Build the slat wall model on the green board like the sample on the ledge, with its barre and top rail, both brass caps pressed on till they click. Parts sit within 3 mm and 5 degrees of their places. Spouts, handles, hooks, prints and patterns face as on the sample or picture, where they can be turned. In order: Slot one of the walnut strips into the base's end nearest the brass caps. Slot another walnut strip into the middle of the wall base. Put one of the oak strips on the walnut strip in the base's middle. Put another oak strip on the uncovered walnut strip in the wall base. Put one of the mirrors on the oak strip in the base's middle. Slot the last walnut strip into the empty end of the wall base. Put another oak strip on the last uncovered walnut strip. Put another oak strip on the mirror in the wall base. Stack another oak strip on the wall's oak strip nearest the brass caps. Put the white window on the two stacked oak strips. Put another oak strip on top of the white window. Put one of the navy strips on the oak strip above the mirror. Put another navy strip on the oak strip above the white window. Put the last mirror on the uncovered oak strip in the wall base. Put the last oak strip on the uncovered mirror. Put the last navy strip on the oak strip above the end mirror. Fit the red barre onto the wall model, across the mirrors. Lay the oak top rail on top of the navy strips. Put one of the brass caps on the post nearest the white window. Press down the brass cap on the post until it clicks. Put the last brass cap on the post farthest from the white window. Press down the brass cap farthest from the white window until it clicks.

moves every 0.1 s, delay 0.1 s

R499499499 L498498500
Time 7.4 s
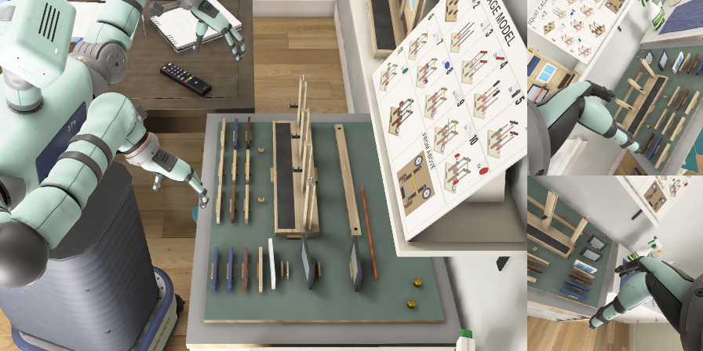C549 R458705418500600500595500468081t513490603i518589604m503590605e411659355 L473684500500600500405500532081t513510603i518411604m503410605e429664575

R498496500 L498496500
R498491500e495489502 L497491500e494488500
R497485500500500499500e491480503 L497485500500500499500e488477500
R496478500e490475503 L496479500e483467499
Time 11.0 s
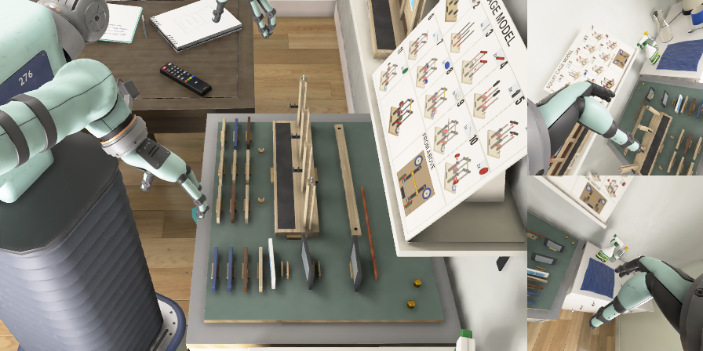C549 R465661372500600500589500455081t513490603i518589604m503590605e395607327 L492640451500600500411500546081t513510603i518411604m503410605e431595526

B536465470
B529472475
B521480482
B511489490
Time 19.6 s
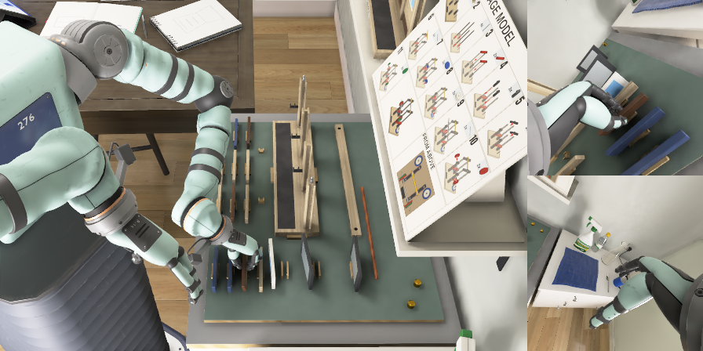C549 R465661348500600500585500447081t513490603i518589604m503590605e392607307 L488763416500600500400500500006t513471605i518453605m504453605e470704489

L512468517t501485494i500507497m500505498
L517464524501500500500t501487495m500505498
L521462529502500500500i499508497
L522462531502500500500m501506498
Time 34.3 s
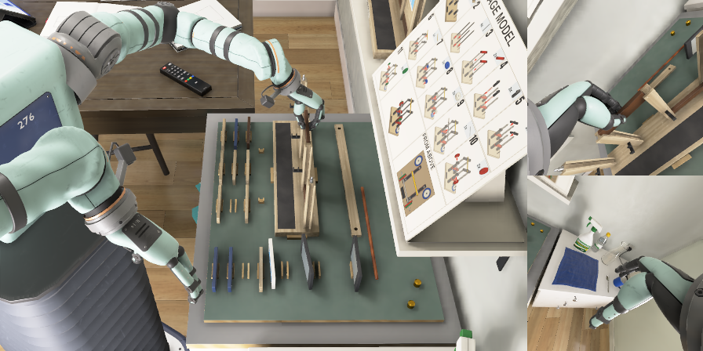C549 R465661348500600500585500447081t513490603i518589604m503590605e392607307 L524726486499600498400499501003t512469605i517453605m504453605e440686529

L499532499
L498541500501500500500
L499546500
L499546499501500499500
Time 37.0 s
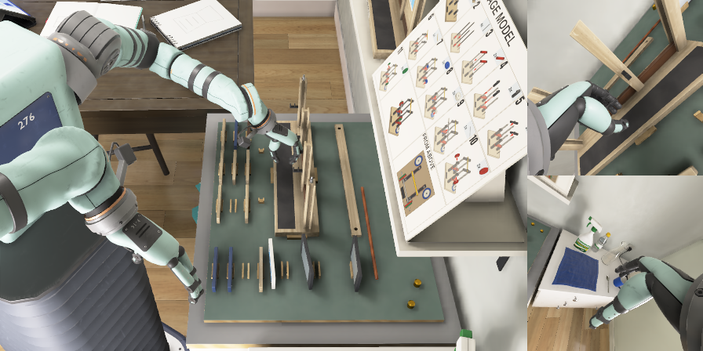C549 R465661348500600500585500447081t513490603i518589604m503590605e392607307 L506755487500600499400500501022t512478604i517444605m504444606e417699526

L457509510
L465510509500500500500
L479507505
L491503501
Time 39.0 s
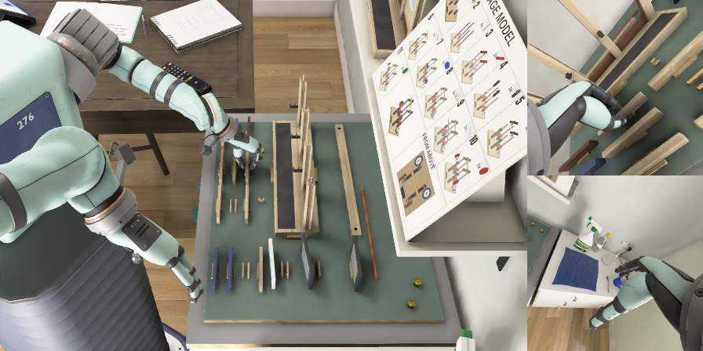C549 R465661348500600500585500447081t513490603i518589604m503590605e392607307 L488766491500600500400500500004t513471604i518454605m503454605e402700524

L506473500i499509497m500506498
L513467500501500500500
L521462498502500500500t501488496i499510496
L526459497
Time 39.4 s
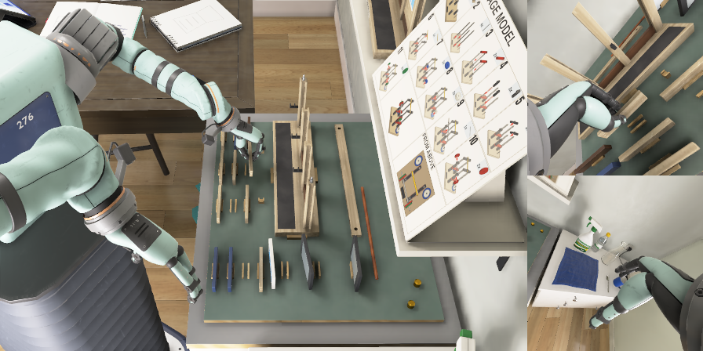C549 R465661348500600500585500447081t513490603i518589604m503590605e392607307 L491756491500600501400500500003t513470604i517454606m503455606e405696527

L527458496502500500500
L527458495
L527459495502500500500
L527459496
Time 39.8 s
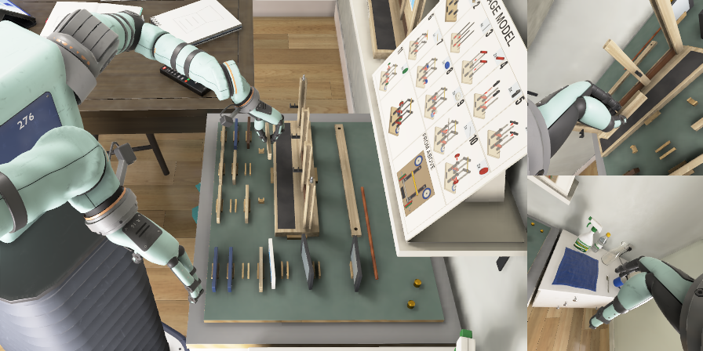C549 R465661348500600500585500447081t513490603i518589604m503590605e392607307 L505737490500600503400500500003t513470604i517455606m503455606e423689532

L528458496502500499500
L528460495
L527468495501500500500
L524477495501500500500
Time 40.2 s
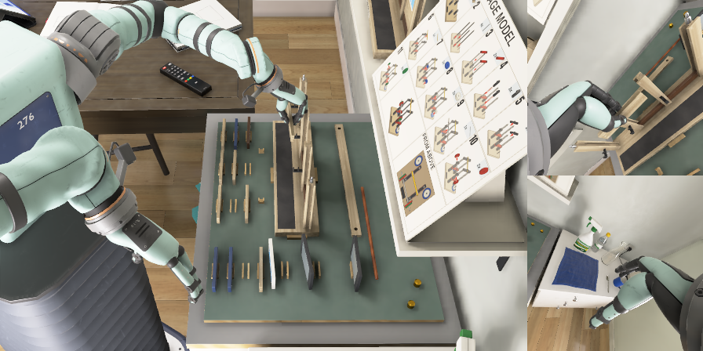C549 R465661348500600500585500447081t513490603i518589604m503590605e392607307 L518720488500600506400500500003t513470604i517455606m503455606e439680532

L515487496
L506495498
hold
Lt500487495i500509496
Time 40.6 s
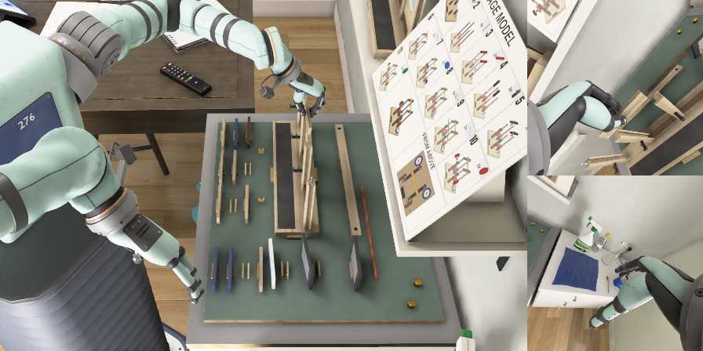C549 R465661348500600500585500447081t513490603i518589604m503590605e392607307 L524716486500600507400500500003t513470604i517455606m503455606e444678531

hold
hold
L499506499500503497500
L499513498500506495500
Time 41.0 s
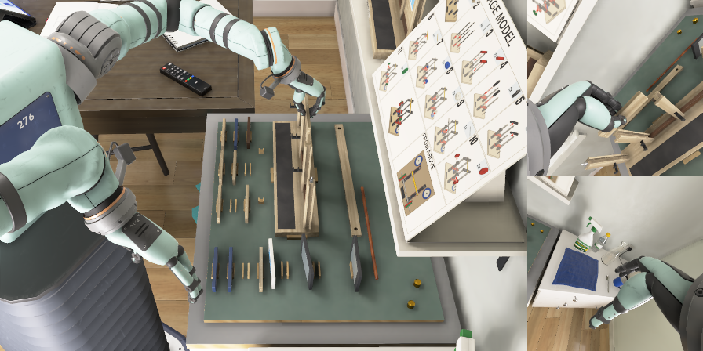C549 R465661348500600500585500447081t513490603i518589604m503590605e392607307 L524716486501600507400501501003t512470604i518455605m503455606e442680531

L499512498
L498508499
L498505498
L499504498499501500500
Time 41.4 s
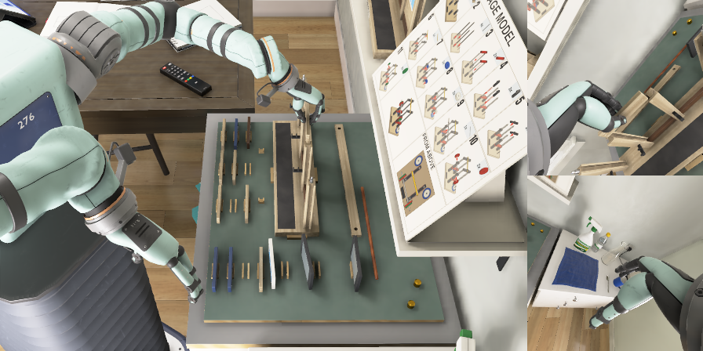C549 R465661348500600500585500447081t513490603i518589604m503590605e392607307 L524722486504600506400504505003t512470604i518455605m503455606e440683530

L499504499498501500500
L499505500497500500500
L499506501496500499500
L498506501496500499500
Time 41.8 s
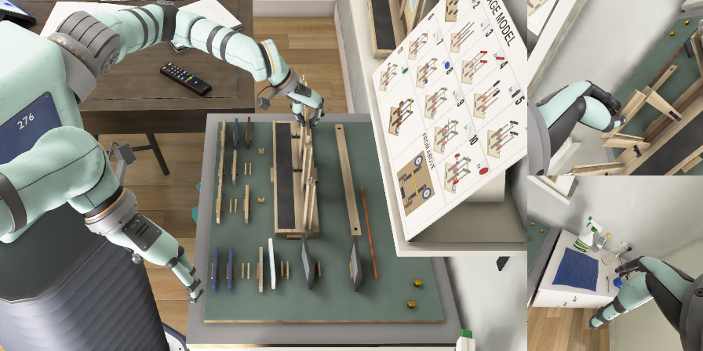C549 R465661348500600500585500447081t513490603i518589604m503590605e392607307 L524724486504600504400504506003t512470604i518455605m503455606e440685530

L498503501497500500500
hold
hold
hold
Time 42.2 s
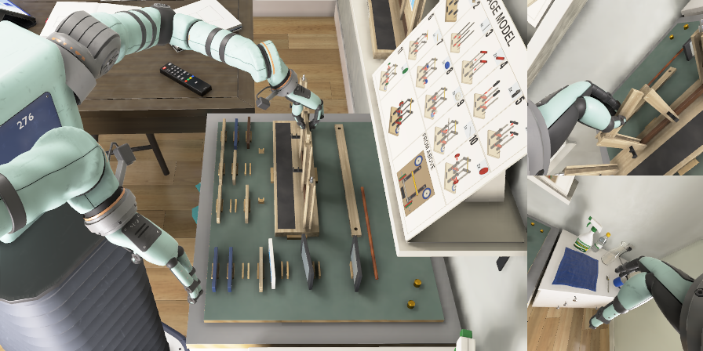C549 R465661348500600500585500447081t513490603i518589604m503590605e392607307 L524726486505600499400505506003t512470604i518455605m503455606e438686530

L498493500
L498487499
L499481499
L499479500501500500500
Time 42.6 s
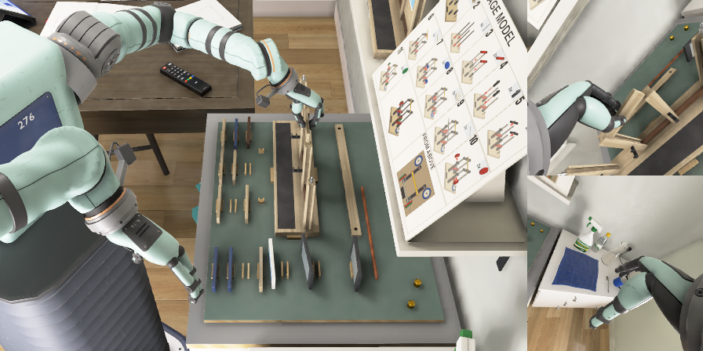C549 R465661348500600500585500447081t513490603i518589604m503590605e392607307 L524723486505600499400505506003t512470604i518455605m503455606e438684531

L499483499507500500500
L499489498513500500500
L499491498516500500500t501487496m501506497
L499492498515500500500
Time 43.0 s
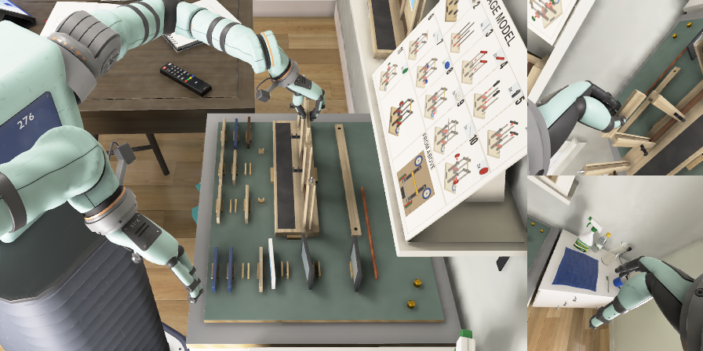C549 R465661348500600500585500447081t513490603i518589604m503590605e392607307 L524717486505599509400504506003t512470604i518455605m503455606e442679531

L499494499510500500500
hold
hold
hold
